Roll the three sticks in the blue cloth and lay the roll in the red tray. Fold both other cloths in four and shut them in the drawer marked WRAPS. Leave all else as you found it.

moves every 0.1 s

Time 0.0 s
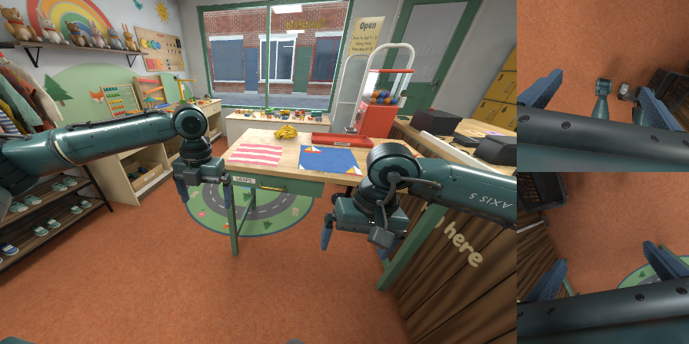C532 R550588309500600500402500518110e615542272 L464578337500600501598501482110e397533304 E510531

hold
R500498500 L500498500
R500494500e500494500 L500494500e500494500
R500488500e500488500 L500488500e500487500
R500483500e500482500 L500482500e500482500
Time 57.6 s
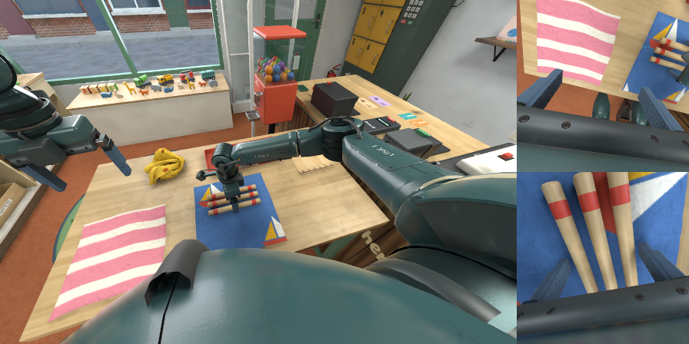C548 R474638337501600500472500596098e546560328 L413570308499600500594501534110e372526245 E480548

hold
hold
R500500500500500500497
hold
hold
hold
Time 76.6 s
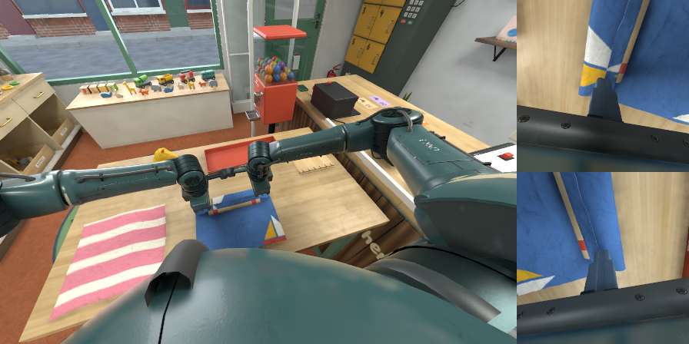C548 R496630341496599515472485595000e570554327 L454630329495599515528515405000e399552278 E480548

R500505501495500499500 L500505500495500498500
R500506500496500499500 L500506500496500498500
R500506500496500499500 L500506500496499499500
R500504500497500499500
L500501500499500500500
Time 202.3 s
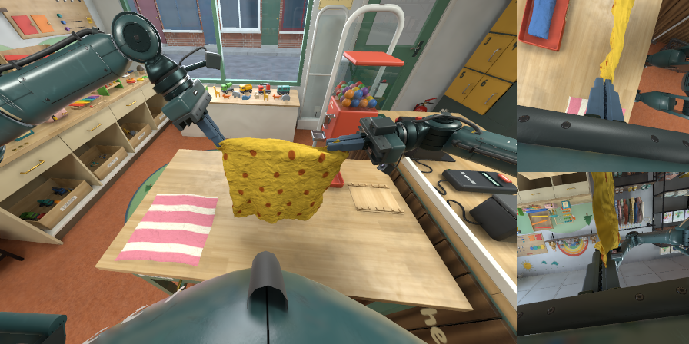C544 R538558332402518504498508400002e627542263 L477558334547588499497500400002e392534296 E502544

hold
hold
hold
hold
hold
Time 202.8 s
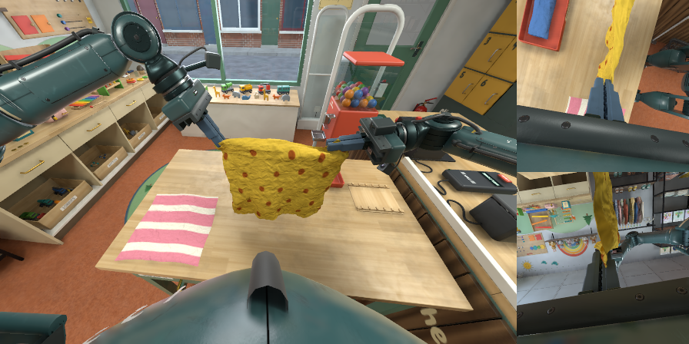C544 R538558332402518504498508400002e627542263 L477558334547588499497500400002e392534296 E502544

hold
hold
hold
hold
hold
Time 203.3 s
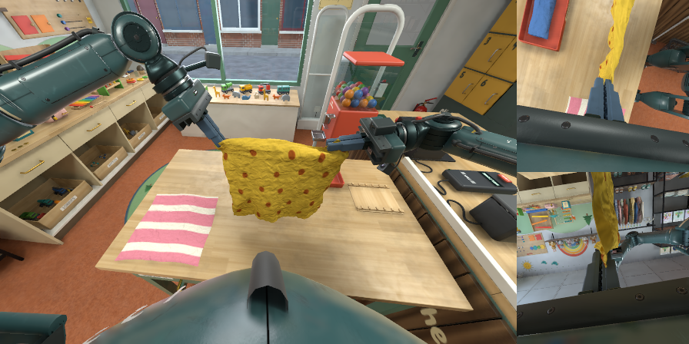C544 R538558332402518504498508400002e627542263 L477558334547588499497500400002e392534296 E502544

hold
hold
hold
hold
hold
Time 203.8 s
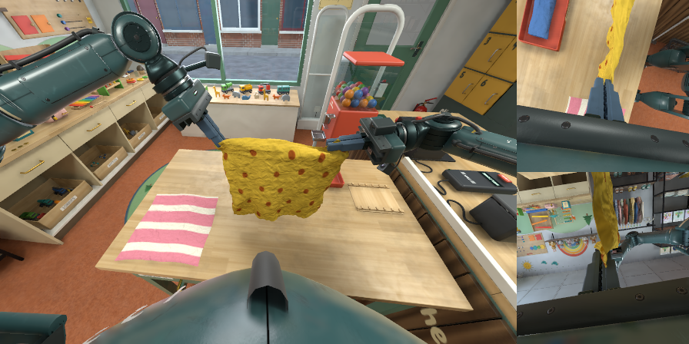C544 R538558332402518504498508400002e627542263 L477558334547588499497500400002e392534296 E502544

hold
hold
hold
R503498500499500502500 L498498500500500503500
R505497499498500504500 L496497500500500505500
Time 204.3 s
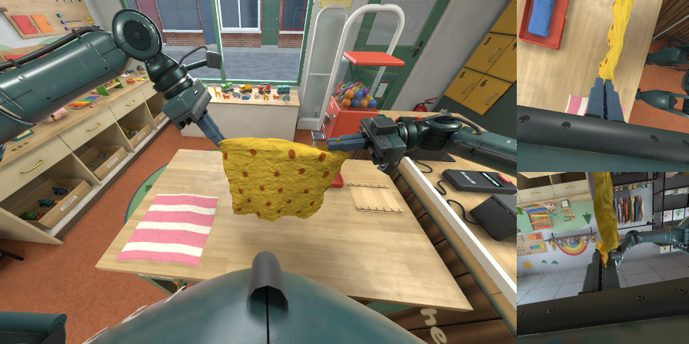C544 R538557332401516503498507400002e627542263 L477557334544590499497500400002e392533296 E502544

R507497500498500505500 L496496500500500506500
R507497500498500505500 L495496500500500507500
R507496500498501505500 L495496501500500507500
R507496500498501504500 L496496500500500506500
R506498500 L496497500
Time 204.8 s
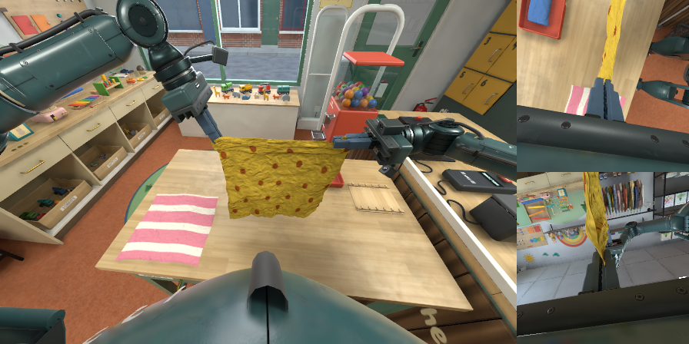C544 R541555332400507504497504400002e627543262 L475555334535594499496500400002e395530298 E502544

hold
L497500501500500501500
hold
hold
hold
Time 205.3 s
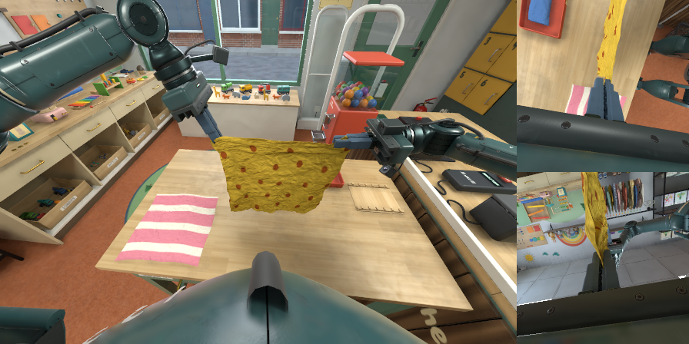C544 R541555332400507504497503400002e627544262 L475556334534594499496500400002e395529298 E502544

hold
hold
hold
hold
hold
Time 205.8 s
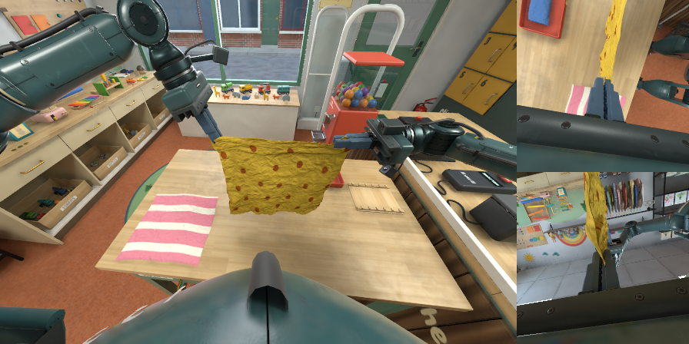C544 R541555332400507504497503400002e627544262 L475556334534594499496500400002e395529298 E502544

hold
hold
hold
hold
hold
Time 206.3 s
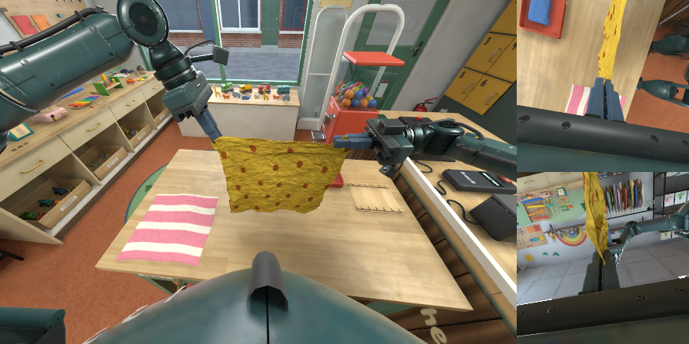C544 R541555332400507504497503400002e627544262 L475556334534594499496500400002e395529298 E502544

hold
R502500492500498500500 L497499494500501501500
R501499484500496500500 L497499489500502501500
R501499481500496499500 L498498487500502500500
R500500481500496499500 L498498487500502500500
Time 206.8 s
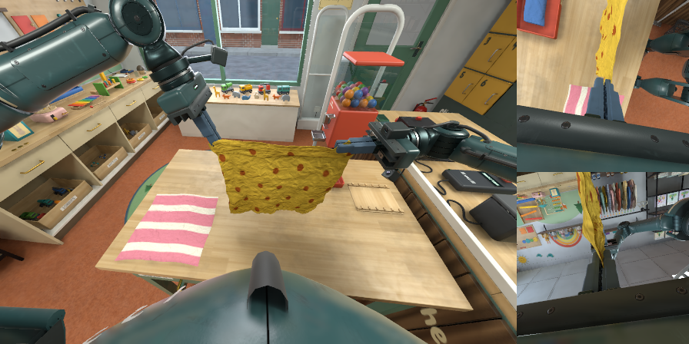C544 R540555326400506499501504400002e628543259 L475555330535594498494500400002e394530297 E502544

R500500481500495499500 L498499487499502501500
R500499481500495499500 L499499487499503501500
R500499481500496499500 L499499485
R499500482 L498499483
R499501482500498500500 L497500482
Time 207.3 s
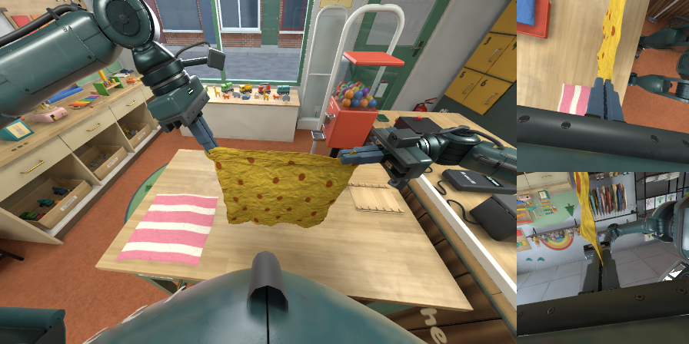C544 R539555316401507493508504400002e630543255 L475555322534594497491500400002e392530295 E502544

R499501482 L497500482e492496492
R499500482499498500500 L497500482500500500500
R499500482 L497499482
R499500482500498499500 L498499482
R500500482 L498499482
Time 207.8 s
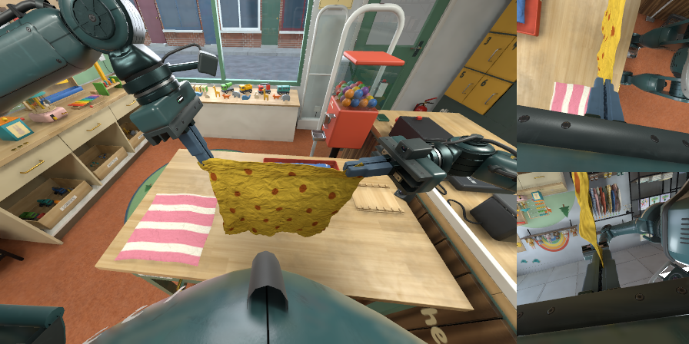C544 R539554307401507490510503401002e631542248 L474554313534594497491500400002e388528292 E502544

R500500482500498500500 L498499482
R499500482500498500500 L497500482
R499500482500498499500 L497500482
R499501483500498499500 L497500482
R499502484500498500500 L498501484
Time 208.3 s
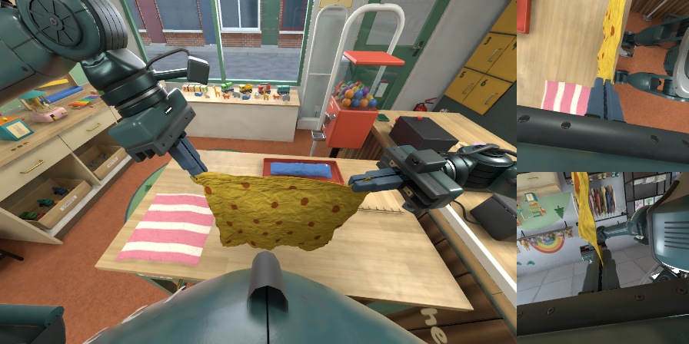C544 R538554297401507487513503401002e633541242 L473554303534594497491500400002e385528289 E502544

R499503485500498500500 L498502485
R499503486500498500500 L498502486
R500504486500498499500 L498503486
R500504486500498499500 L498503486
R499503487500498500500 L498503486
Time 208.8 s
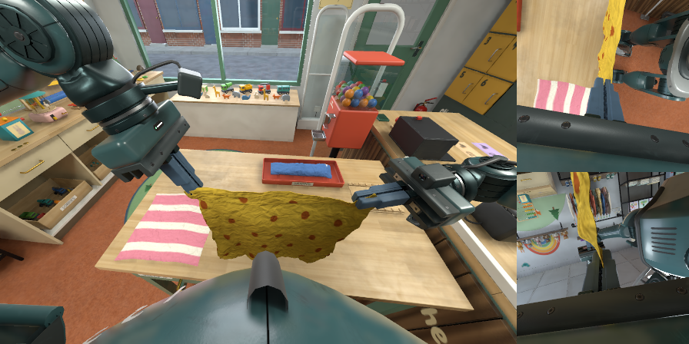C544 R537556290402507484516503401002e633541238 L472556296534594497491500400002e383528287 E502544

R500502491
L499500497
hold
hold
L499500499
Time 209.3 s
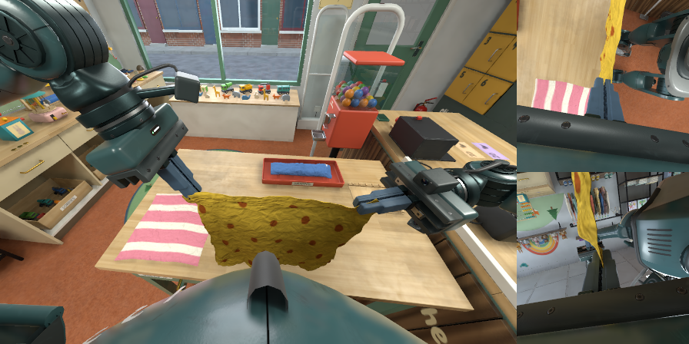C544 R537556289402506484517503401002e633541236 L472556295534594497491500400002e383529286 E502544

hold
hold
hold
hold
hold
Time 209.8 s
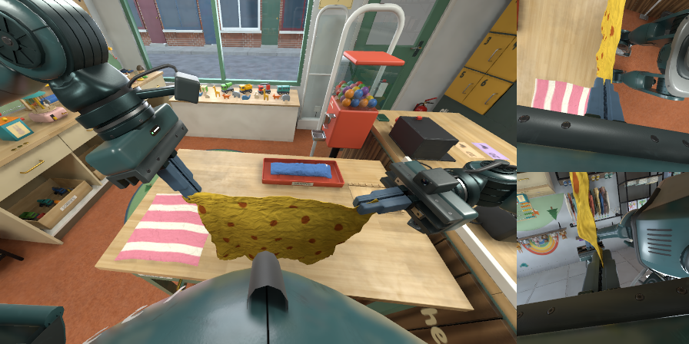C544 R537556289402506483517503401002e633541236 L472556295534594497491500400002e383529286 E502544

hold
hold
hold
hold
hold
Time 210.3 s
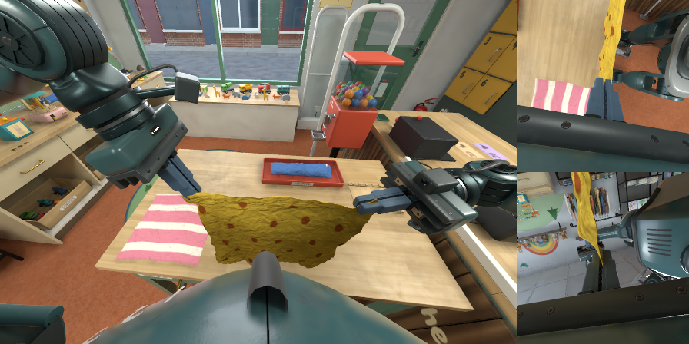C544 R537556289402506483517503401002e633541236 L472556295534594497491500400002e383529286 E502544

R500505500 L499505500
R500511501 L500510501
R501513501 L500512501
R501513501 L499512501
R501513501 L499513501
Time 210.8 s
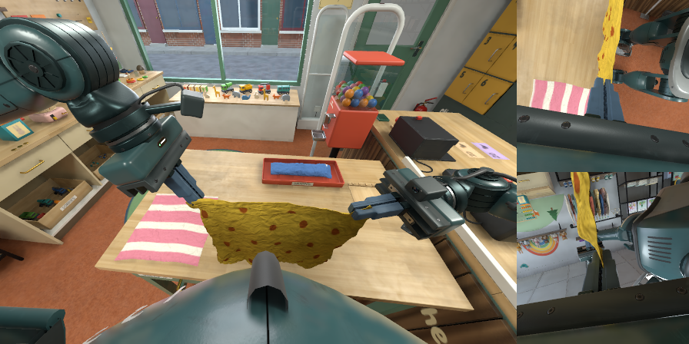C544 R537562289402506483517503401002e633541238 L472561295534594497491500400002e382531286 E502544

R501513502 L499513502e496504497
R501512506500500499500 L500512506e498504499
R502512510500500498500 L501511510e501505502
R502511513500501498500 L501511513e502505503
R502511514500501498500e498500512 L501511513e501504501
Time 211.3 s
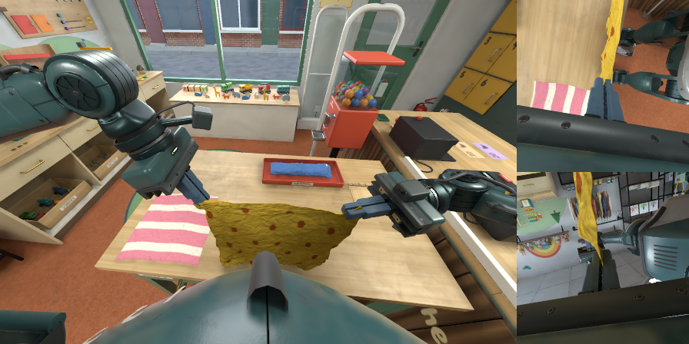C544 R537568294402508484516503401002e633543242 L472568300534594497491500400002e382533286 E502544

R502511513 L500510513
R503510513501501498500 L500510513
R503511513 L500511514
R502511514500501499500 L501511514
R502511514500501498500 L501510513
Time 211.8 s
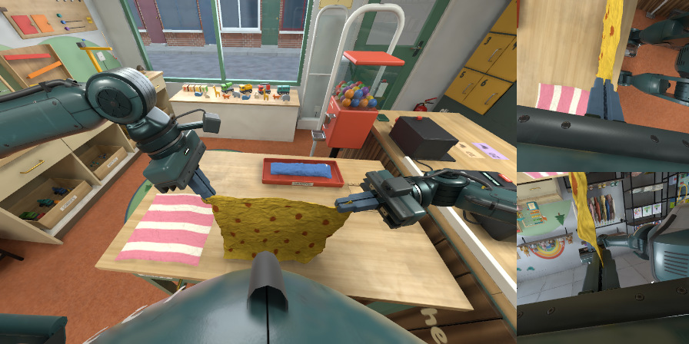C544 R538573301401509486514503401002e631544248 L473573307534594497491500400002e383536288 E502544

R503511513500501498500 L500511513
R503511513500501498500 L500511513
R502511513 L500511514
R502511514500501498500 L500510514
R503511514500502498500 L500510513
